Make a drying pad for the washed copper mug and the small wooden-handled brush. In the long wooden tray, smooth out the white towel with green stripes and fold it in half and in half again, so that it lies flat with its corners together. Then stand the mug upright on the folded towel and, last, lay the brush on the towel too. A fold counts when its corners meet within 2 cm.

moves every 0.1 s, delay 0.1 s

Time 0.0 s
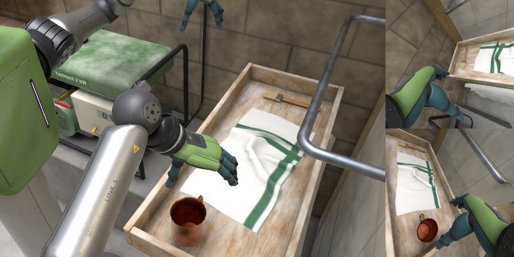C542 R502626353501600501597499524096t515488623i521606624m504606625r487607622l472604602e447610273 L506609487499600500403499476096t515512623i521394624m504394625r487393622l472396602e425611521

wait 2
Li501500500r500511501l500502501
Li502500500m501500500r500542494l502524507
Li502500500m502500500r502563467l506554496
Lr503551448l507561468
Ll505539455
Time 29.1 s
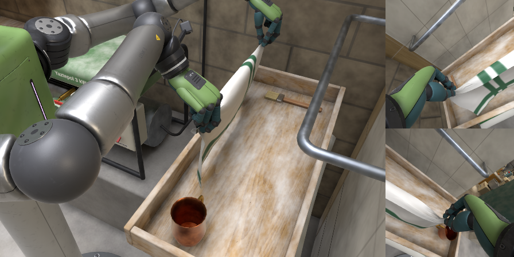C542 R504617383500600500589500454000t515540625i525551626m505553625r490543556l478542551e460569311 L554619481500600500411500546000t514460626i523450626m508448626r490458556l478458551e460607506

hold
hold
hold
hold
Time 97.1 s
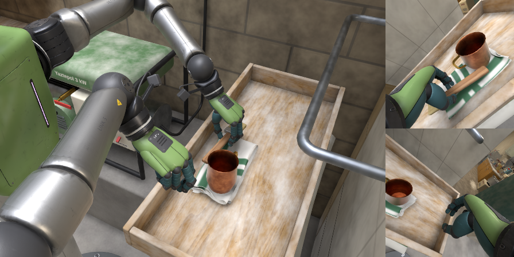C542 R489633356500600500589500454026t515526624i523567626m507568625r490540566l479539559e452579283 L522669419502600499421502561020t515472623i522433628m508440626r490458556l478458551e461593505

L493523484499500501500
L497519491
L499510497
L500503499
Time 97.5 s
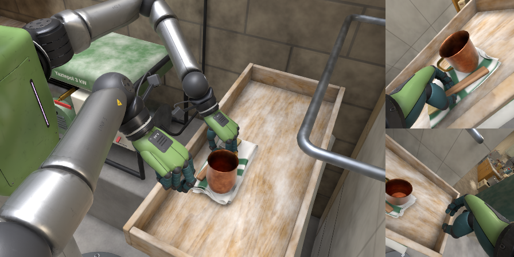C542 R489633356500600500589500454026t515526624i523567626m507568625r490540566l479539559e452579283 L520677415501600498421502561020t515472623i521433628m508440626r490458556l478458551e466596502

hold
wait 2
Lt500503501i502498497m499490499r500502510l501503509
Lt500509501i503490497m498483499
Lt500511501i502493497m499482499
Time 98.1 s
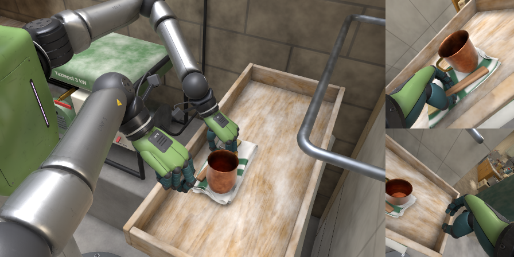C542 R489633356500600500589500454026t515526624i523567626m507568625r490540566l479539559e452579283 L520677415501600498421502561023t515472624i522433626m507437625r490459561l479460555e466596502

Lt500510501i501496500m499491500r500500502l500500502
Lt500507501m500501501r500500501
hold
Lt500494500m500500501
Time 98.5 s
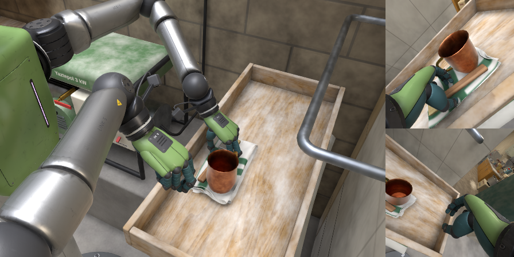C542 R489633356500600500589500454026t515526624i523567626m507568625r490540566l479539559e452579283 L520677415501600498421502561041t515482625i524427625m506425625r490460566l479461560e466596501

Lt500487498i499503499m500500499r500500498l500500498
L500493500t500487498m500501499r500500497l501500497
L500479500t500493499e496489503
L501463503t500507501i500498501m500501501r500500502l500500502
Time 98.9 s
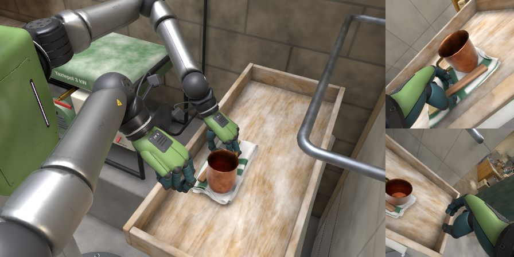C542 R489633356500600500589500454026t515526624i523567626m507568625r490540566l479539559e452579283 L520675415501600498421502561028t515471623i523429625m506426625r490460564l479461557e465594502

L504452508r500500502l500500502
L507450518501499500500r500500502
L509456529501498500500l500500501
L511464539500496500500
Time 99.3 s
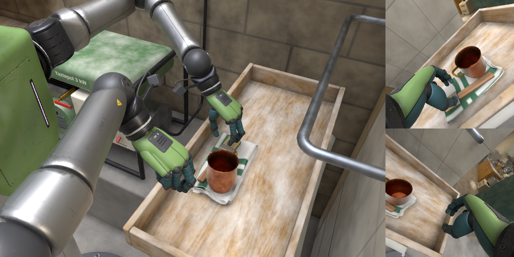C542 R489633356500600500589500454026t515526624i523567626m507568625r490540566l479539559e452579283 L522655420502600499420502560037t515478624i523427626m506427626r490460565l479461559e457590508

L513473546500495501500
L514479549501494501500
L514481551501494501500
L513483550501494501500
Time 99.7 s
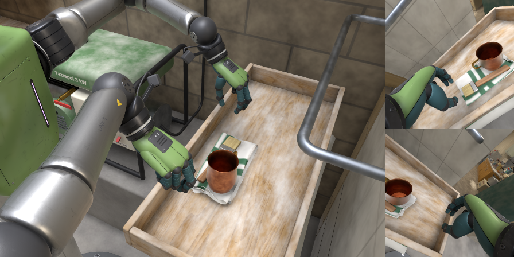C542 R489633356500600500589500454026t515526624i523567626m507568625r490540566l479539559e452579283 L528644440501600499416501554037t515479625i523427626m506427626r490460566l479461560e445593515

L512485545500494500500
L510487537500495500500
L507490529501497500500
L505494517501498500500
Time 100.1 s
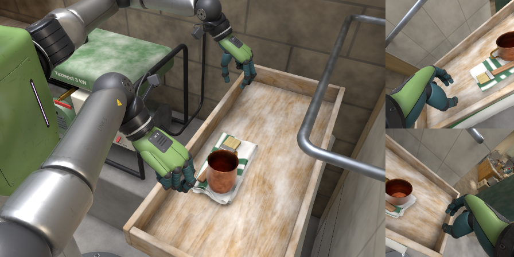C542 R489633356500600500589500454026t515526624i523567626m507568625r490540566l479539559e452579283 L532637459500600499412501547037t515479625i523427626m506427626r490460566l479461560e440595517

L502498507
hold
hold
hold
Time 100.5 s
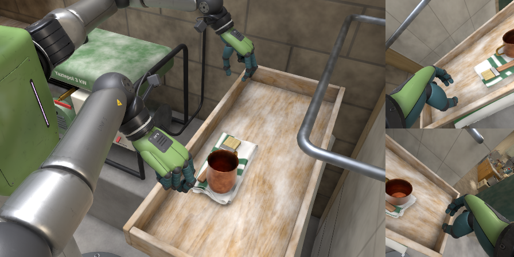C542 R489633356500600500589500454026t515526624i523567626m507568625r490540566l479539559e452579283 L533636462500600500411500546037t515479625i523427626m506427626r490460566l479461560e440595517

hold
hold
hold
hold
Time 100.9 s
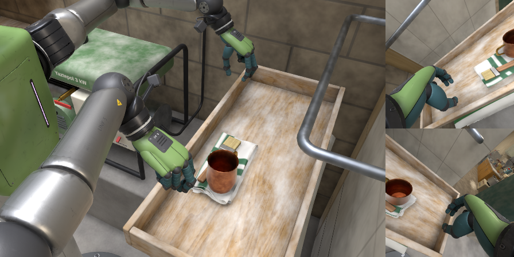C542 R489633356500600500589500454026t515526624i523567626m507568625r490540566l479539559e452579283 L533636462500600500411500546037t515479625i523427626m506427626r490460566l479461560e440595517

hold
hold
hold
hold
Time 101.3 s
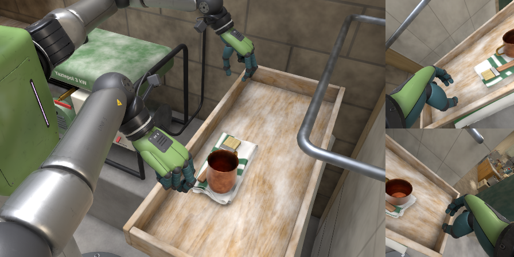C542 R489633356500600500589500454026t515526624i523567626m507568625r490540566l479539559e452579283 L533636462500600500411500546037t515479625i523427626m506427626r490460566l479461560e440595517

done
